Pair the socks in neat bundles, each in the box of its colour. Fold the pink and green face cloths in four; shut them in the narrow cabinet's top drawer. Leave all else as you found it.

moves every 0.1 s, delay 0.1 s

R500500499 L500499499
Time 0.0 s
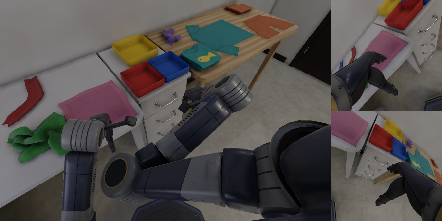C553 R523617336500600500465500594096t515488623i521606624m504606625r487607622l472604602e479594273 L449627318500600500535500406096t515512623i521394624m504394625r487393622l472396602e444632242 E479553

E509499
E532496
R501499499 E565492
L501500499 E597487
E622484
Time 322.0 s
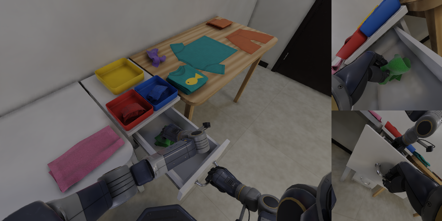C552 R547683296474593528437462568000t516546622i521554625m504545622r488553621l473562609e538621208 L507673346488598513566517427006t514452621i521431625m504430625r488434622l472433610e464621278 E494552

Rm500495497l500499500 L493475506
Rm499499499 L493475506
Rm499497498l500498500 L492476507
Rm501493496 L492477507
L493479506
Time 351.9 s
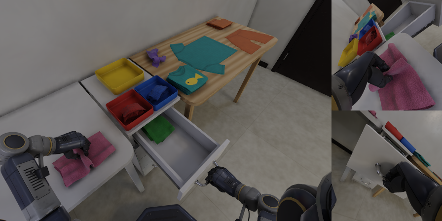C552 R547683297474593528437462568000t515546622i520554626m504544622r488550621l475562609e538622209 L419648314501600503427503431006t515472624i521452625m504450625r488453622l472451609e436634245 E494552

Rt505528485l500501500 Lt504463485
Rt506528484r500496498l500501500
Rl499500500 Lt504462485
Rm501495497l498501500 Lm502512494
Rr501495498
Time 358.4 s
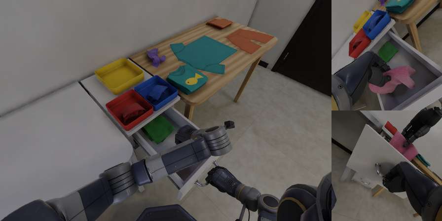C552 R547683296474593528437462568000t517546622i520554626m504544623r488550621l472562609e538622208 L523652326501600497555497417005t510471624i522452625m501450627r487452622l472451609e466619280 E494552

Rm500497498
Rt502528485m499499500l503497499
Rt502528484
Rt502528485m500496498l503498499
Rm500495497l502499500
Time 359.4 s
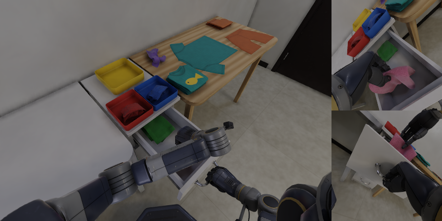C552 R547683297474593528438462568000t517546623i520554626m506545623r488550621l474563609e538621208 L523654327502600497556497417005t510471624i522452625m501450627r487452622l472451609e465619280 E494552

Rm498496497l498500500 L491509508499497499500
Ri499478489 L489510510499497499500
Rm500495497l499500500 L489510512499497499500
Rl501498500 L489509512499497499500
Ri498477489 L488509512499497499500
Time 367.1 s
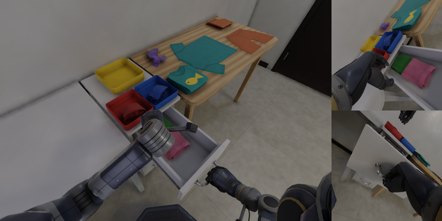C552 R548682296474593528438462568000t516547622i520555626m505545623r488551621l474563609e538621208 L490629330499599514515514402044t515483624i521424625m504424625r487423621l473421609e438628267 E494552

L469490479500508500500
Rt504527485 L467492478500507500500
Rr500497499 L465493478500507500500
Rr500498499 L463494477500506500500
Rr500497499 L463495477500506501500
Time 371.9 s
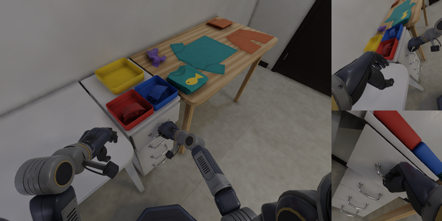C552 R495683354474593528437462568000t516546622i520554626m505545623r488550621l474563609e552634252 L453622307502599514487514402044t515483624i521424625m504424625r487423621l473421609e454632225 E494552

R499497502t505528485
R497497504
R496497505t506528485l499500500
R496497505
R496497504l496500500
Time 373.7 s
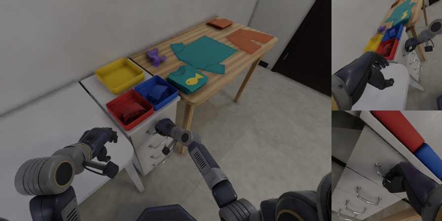C552 R491682358474593528438462568000t517544623i519558626m505548624r488554622l473566609e552634257 L453622307502599514487514402044t515483624i521424625m504424625r487423621l473421609e455632224 E494552

Rt498479501i501512500m500521501r500516499l500513500
Rt498480501m499521501r500516499
Rt499488500i501506499m499517500r500513499l500504500
Rt500497500m499505500r500504500l500497500
Rr500500501l500494500
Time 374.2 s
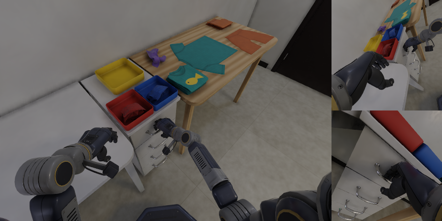C552 R492682358475593528438462569032t515523624i520570625m504570624r488572621l473578609e552634257 L453622307502599514487514402044t515483624i521424625m504424625r487423621l473421609e454632225 E494552

R501494499m499501501
R502485498
R503480496m500500501
R504479494
R506480492
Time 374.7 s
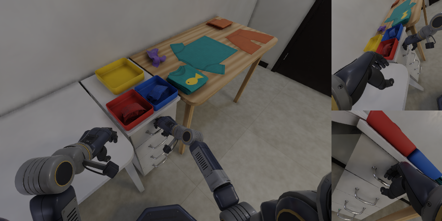C552 R493675357475593528438462568032t515524624i521570625m504571626r488571622l473573609e552634255 L453622307502599514487514402044t515483624i521424625m504424625r487423621l473421609e454632225 E494552

R508481491
R509482490
R510482490
R511483489
R512484488
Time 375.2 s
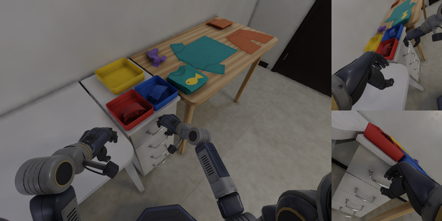C552 R497665352475593528438462569032t515524624i521570625m504571626r488571622l473573609e552634249 L453622307502599514487514402044t515483624i521424625m504424625r487423621l473421609e454632225 E494552

R509488490
R504494495
hold
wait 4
R499499500
hold
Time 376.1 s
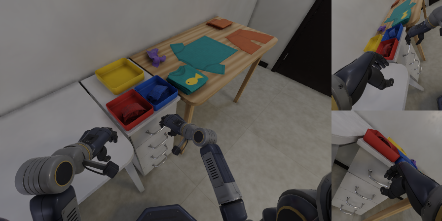C552 R500661349475593528438462569032t515524624i521570625m504571626r488571622l473573609e551634245 L453622307502599514487514402044t515483624i521424625m504424625r487423621l473421609e454632225 E494552

hold
hold
R505493496499501499500t500491500i500509500m500509499r500509500l500509500
R511487492499502499500t500482500i500518500m500516499r500517500l500518499
R517480488499504499500t500475500i500524500m500521500r500518501l500520497
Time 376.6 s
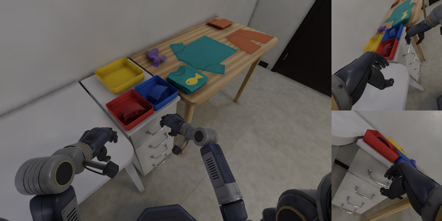C552 R502659348476593527438463569041t515519624i521575625m504576625r488576622l472578610e551634245 L453622307502599514487514402044t515483624i521424625m504424625r487423621l473421609e454632225 E494552

R521475485498505498500t500479500i500517500m500520500r500519500l500515496
R523474483497505498500i500511500r500513499
R523475483497505498500
R523475483497504498500l500502500
R524475483497504498500i500501500
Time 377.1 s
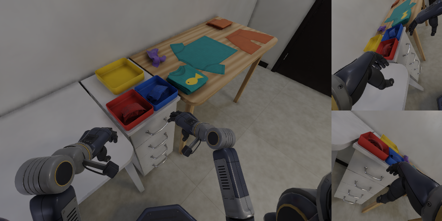C552 R513646340481595526444468576089t515495624i521599626m504599625r488599621l472597606e550634238 L453622307502599514487514402044t515483624i521424625m504424625r487423621l473421609e454632225 E494552

R524476483497505497500l500502499
R524476483497505498500
R525476482497505498500
R524478482497504498500
R521481484497504498500
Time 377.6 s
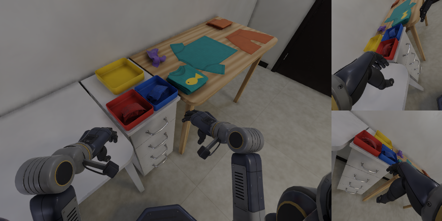C552 R527633330487597522450474583090t515494624i521600625m504599625r488600621l473598606e549633236 L453622307502599514487514402044t515483624i521424625m504424625r487423621l473421609e454632225 E494552

R518483487497503498500
R514487490498502499500
R510492492499502499500
R505496495499501499500
hold
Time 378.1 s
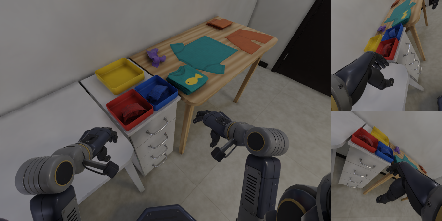C552 R535626324490598519454479586090t515494624i521600625m504599625r488600621l473598606e548634238 L453622307502599514487514402044t515483624i521424625m504424625r487423621l473421609e454632225 E494552

hold
hold
hold
hold
hold
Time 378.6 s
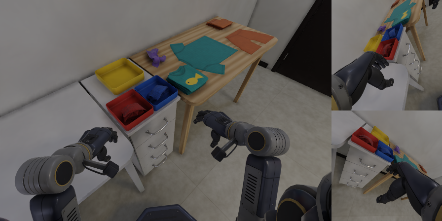C552 R536626324490598518454479586090t515494624i521600625m504599625r488600621l473598606e548634239 L453622307502599514487514402044t515483624i521424625m504424625r487423621l473421609e454632225 E494552

hold
hold
hold
hold
hold
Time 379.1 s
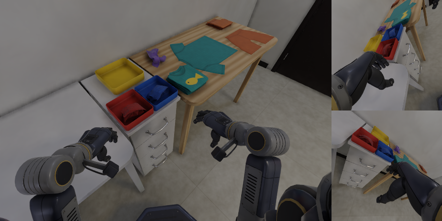C552 R536626324490598518454479586090t515494624i521600625m504599625r488600621l473598606e548634239 L453622307502599514487514402044t515483624i521424625m504424625r487423621l473421609e454632225 E494552

done
